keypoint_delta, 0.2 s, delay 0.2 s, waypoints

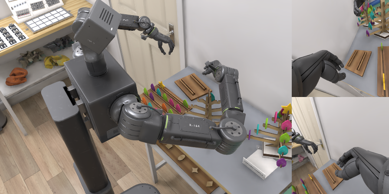R 156 887 1072, -61 65 45, 55 -6 83, 14, tips 10 28 104, 18 54 105, 4 55 105, -10 61 102, -23 63 92. L -11 958 1341, 8 98 -19, -99 11 10, 14, tips 10 -28 104, 18 -55 105, 3 -54 105, -10 -61 102, -23 -63 92. Base. Camera 1139, -9 69 72, 99 13 0

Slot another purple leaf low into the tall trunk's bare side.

R425509513513502519526501520t500499500m500500500l500500500 L500500500t500500500r500499500l500500500 B500499500
